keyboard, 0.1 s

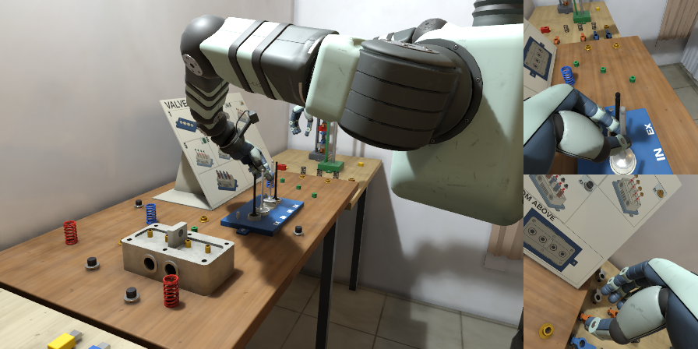R 132 196 1202, -1 100 0, -78 0 62, 30, tips 13 18 105, 18 61 105, 3 61 105, -10 61 102. L 27 260 895, 62 73 -29, -22 -20 -96, 0, tips 12 -28 105, 14 -43 105, 6 -36 60, -8 -34 53. Base. Camera 350, 1 27 96, 100 -3 0

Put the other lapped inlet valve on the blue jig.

R> x1 L> f3
